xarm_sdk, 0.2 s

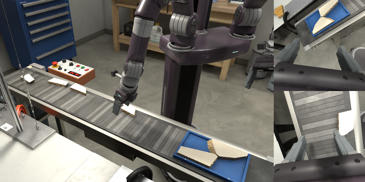R 152 -529 96, -26 -16 -95, -54 84 1, 69. L 400 -37 229, 34 -60 -72, -90 0 -43, 94. Base. Camera 897 -781 703, -76 33 -55, 40 92 1
right.set_servo_cartesian([151.6, -529.3, 96.0, 179.4, -17.7, -147.3])
right.set_gripper_position(625)
left.set_servo_cartesian([399.5, -37.3, 229.2, -149.1, -32.9, -108.2])
left.set_gripper_position(850)
base.move(0.0, 0.0, 0.0)

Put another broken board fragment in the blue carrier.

right.set_servo_cartesian([107.3, -558.9, 95.8, 179.3, -17.7, -148.7])
left.set_servo_cartesian([399.8, -37.6, 229.1, -149.1, -32.9, -108.2])
